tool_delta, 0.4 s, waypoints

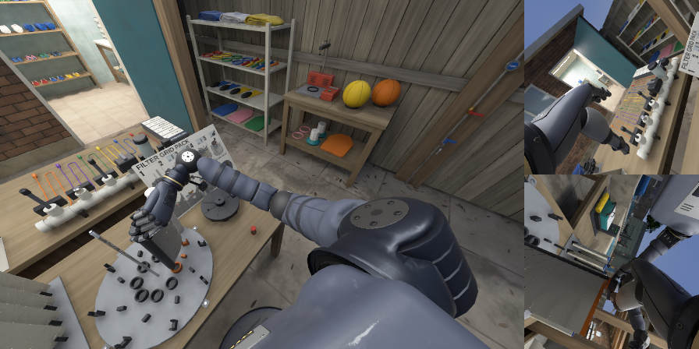R -329 424 214, -85 36 -38, 41 3 -91, 2, tips 15 43 121, 14 74 123, 6 45 63, -10 43 56, -22 42 51. L -671 308 269, -29 87 41, 11 45 -89, 96, tips 15 12 123, 21 -106 124, 4 -106 125, -13 -107 122, -28 -104 102. Base. Head -40 46. Camera 1463, 0 72 69, 100 0 0

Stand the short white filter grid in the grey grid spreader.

R503499501500500499498t504535477i514438458m500500500r500500500l500500500 L500500500 B500500500
